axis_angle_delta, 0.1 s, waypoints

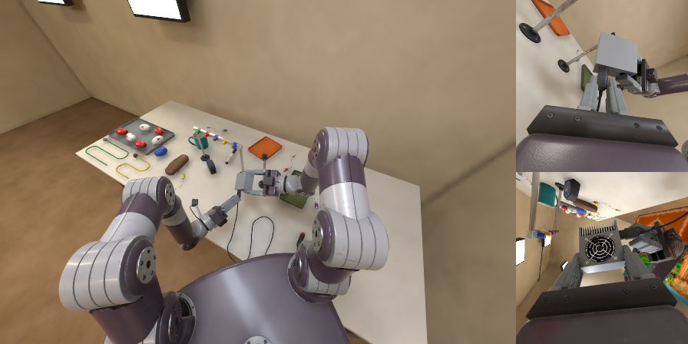R 425 -105 1004, 53 80 -28, -81 38 -44, 70. L 397 -38 948, 48 -88 2, -56 -29 78, 20. Base. Camera 16 -22 1561, 62 -18 -77, -28 -96 0

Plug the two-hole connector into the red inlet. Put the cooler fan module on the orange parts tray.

right position: -0.2 0.0 0.0; rotation: 0.53 0.41 0.74 0.4; gripper: 6.0
left position: 0.5 -0.2 0.3; rotation: 0.40 -0.69 0.60 0.3; gripper: 1.0
base: 0.0 0.0 0.0
